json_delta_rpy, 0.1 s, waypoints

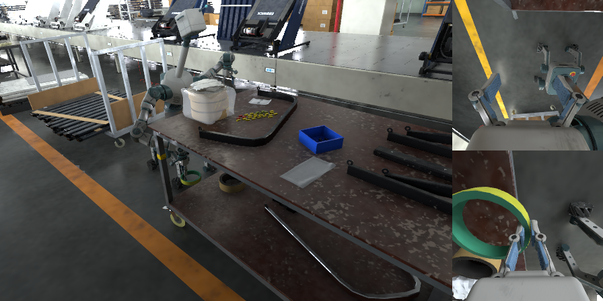R 507 -275 332, -1 0 -100, -100 -1 1, 10. L 349 334 823, 0 0 -100, 0 -100 0, 96. Base. Camera 2102 -1218 1522, -67 57 -49, 67 74 -5

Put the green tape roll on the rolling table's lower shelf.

{"right": {"position": {"x": 77.3, "y": 11.3, "z": -60.0}, "rotation": {"roll": -0.1, "pitch": -0.5, "yaw": 0.1}, "grip": 0.00}, "left": {"position": {"x": -0.3, "y": -0.3, "z": 0.3}, "rotation": {"roll": 0.0, "pitch": 0.0, "yaw": 0.1}}, "base": {"forward": -0.7, "left": 0.2, "turn_left": 0.0}}
